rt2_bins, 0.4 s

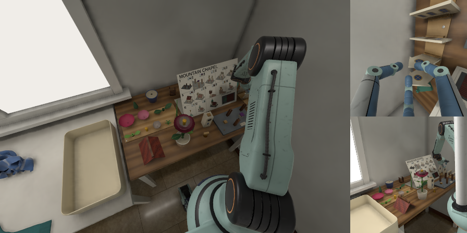R 487 -494 143, 7 -76 -65, 45 61 -66, 29, tips 0 -23 146, 20 11 146, -19 11 146. Base. Camera 38 189 763, 52 -17 -84, -31 -95 0

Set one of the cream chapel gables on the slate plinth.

0 129 116 104 128 128 128 201 128 128 128 128 128 128 128 128 128 128 128 128
